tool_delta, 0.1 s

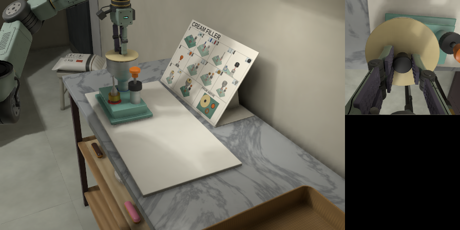R -163 434 1152, 0 100 0, 50 0 -87, 26. Camera 664, 2 53 85, 100 -5 0

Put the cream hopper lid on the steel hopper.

R500500504500500500494
